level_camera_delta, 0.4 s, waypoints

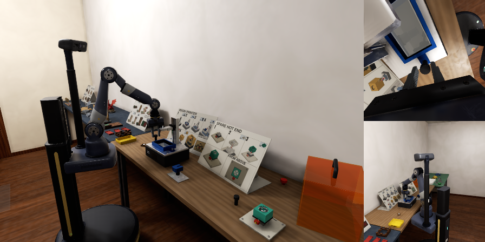R -188 504 1441, 0 100 0, -90 0 -43, 34. Base. Camera 649, 0 27 96, 100 1 0

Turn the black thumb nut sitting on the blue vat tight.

R500500500500477500466
